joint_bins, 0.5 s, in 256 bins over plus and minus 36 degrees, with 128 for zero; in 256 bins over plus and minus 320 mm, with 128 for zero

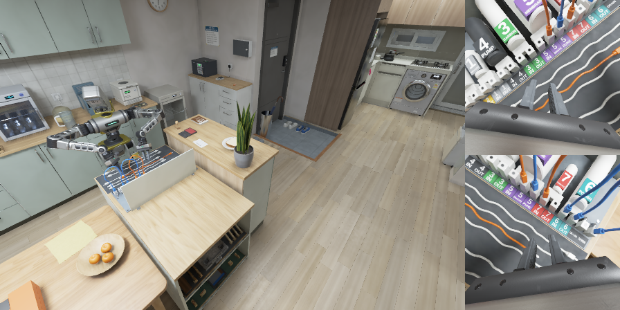R joints 113 47 -124 109 -100 48 19, 511 -178 99, 43 17 -89, 69 -69 20, 25. L joints 96 28 -102 99 -107 62 24, 521 42 99, 41 -20 -89, -76 -62 -21, 25. Torso joints 353. Base. Camera 1972 -505 1151, -53 60 -60, 75 66 0

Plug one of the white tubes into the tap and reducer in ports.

138 133 128 145 151 185 80 57 145 151 118 153 160 173 73 57 128 128 128 128
